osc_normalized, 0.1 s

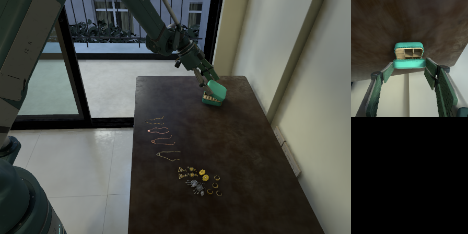R 744 642 86, 61 -19 -77, 35 94 4, 100. Camera 451 -362 806, 9 73 -68, 100 -8 5

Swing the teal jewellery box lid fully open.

[0.028, -0.011, 0.028, 0.035, 0.102, -0.005, -0.17]
